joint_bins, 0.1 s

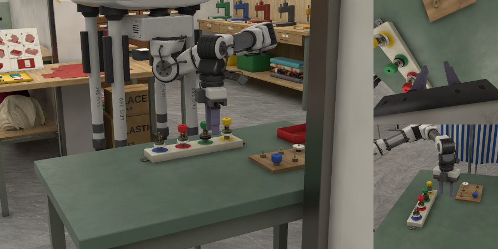R joints -40 108 86 103 72 90 -140, 716 -116 103, 1 0 -100, 97 -24 1, 39. Torso joints 574. Base. Camera 1895 -846 500, -84 46 -27, 49 87 -3

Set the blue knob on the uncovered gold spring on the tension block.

128 127 131 116 129 129 130 92 128 128 128 128
